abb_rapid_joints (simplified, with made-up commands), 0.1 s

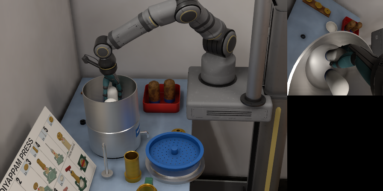R joints -56 40 -45 95 24 63 127, 474 154 938, 26 41 -88, -47 -74 -48, 50, tips 13 36 104, 18 99 100, 2 98 104. Torso joints 583. Base. Camera 142 1476 1780, 12 -84 -53, -99 -11 -5
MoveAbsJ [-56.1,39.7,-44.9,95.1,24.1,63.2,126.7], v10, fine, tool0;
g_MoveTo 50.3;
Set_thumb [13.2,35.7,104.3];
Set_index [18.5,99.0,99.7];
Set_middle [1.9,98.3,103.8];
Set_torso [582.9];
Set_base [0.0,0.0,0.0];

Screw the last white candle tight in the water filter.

MoveAbsJ [-56.0,39.3,-44.8,95.6,24.5,62.6,126.6], v20, fine, tool0;
g_MoveTo 35.6;
Set_thumb [13.2,45.4,99.9];
Set_index [18.0,94.6,101.1];
Set_middle [2.5,93.8,104.5];
Set_base [-0.1,0.2,0.0];
